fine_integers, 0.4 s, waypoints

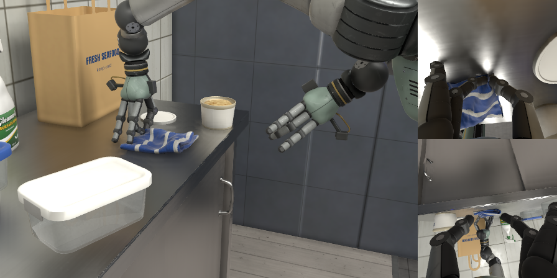R 330 261 72, 38 68 -63, -83 54 9, 50, tips 0 -34 145, 23 103 129, 0 33 147, -23 103 129. L 569 529 16, -5 -9 -99, 66 -75 3, 0, tips 0 11 142, 23 -86 142, 0 -6 143, -23 -83 143. Camera -587 735 423, 89 -30 -35, -31 -95 3
32995,26064,7180,-10651,20663,6171,4973,0,-3440,14503,2303,10268,12900,0,3303,14672,-2303,10276,12909,56926,52930,1554,28795,10826,-1258,0,0,1118,14201,2303,-8569,14204,0,-645,14269,-2303,-8306,14289

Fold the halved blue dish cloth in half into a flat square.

33033,26142,7176,-10663,20562,6221,5011,0,-3481,14490,2303,10222,12940,0,3298,14682,-2303,10225,12938,57236,52728,2431,28709,10763,-1341,0,0,259,13830,2303,-8843,13961,0,773,13564,-2303,-7898,14444
